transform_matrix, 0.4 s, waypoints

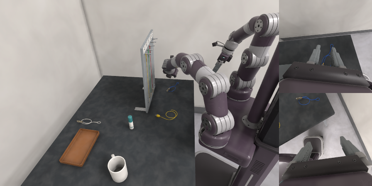R 241 -312 189, 32 5 -95, 14 -99 -1, 94. L 509 -199 106, 22 -65 -73, -97 -20 -12, 36. Base. Camera -45 766 789, 55 -58 -60, -77 -63 -9
right matrix: 0.938 0.136 0.317 0.241 0.125 -0.991 0.053 -0.312 0.322 -0.010 -0.947 0.189; gripper: 0.094
left matrix: 0.065 -0.972 0.224 0.509 -0.733 -0.199 -0.651 -0.199 0.677 -0.122 -0.726 0.106; gripper: 0.036
base: 0.000 0.000 0.000

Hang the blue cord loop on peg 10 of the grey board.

right matrix: 0.938 0.136 0.318 0.242 0.125 -0.991 0.054 -0.312 0.322 -0.010 -0.947 0.188
left matrix: 0.157 -0.976 0.153 0.498 -0.703 -0.219 -0.676 -0.227 0.693 -0.002 -0.721 0.037
